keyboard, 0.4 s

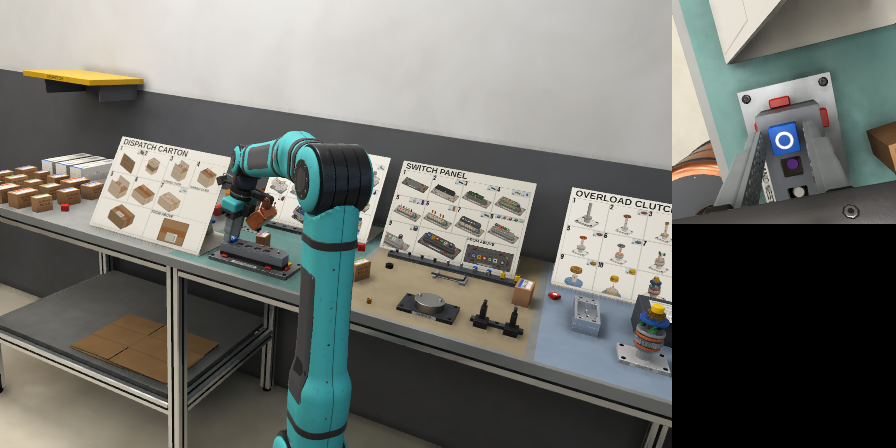R -248 529 1405, -20 98 9, 41 0 91, 33. Base. Camera 601, 3 32 95, 100 -9 0

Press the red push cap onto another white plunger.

> d51 r37 s6 k1 e5 l1
